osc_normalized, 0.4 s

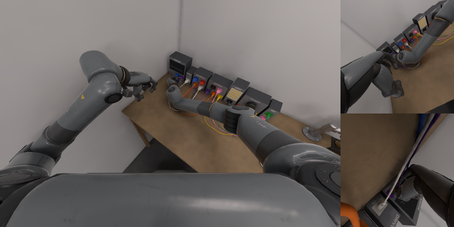R 750 -64 856, 76 -63 -14, 58 77 -28, 0, tips 19 40 123, 24 57 122, 6 50 120, -12 33 68. L 455 104 1032, 3 -4 -100, -79 61 -5, 19, tips 17 -22 107, 26 -71 109, 6 -44 75, -13 -40 67. Base. Head 0 58. Camera 117 1 1414, 53 0 -85, 0 -100 0

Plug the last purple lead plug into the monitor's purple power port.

[0.022, -0.019, -0.002, 0.000, 0.000, 0.000, 1.00, 0.002, -0.088, 0.036, 0.000, 0.000, 0.000, 0.000, -0.053, -0.025, 0.000, 0.000, 0.000, 0.000, 0.000, 0.000, 0.000, 0.000, 0.000, 0.60, 0.000, 0.000, 0.000, 0.000, 0.000, 0.000, 0.000, 0.000, 0.000, 0.000, 0.000, 0.000, -0.001, 0.000, 0.002, 0.000, 0.000]
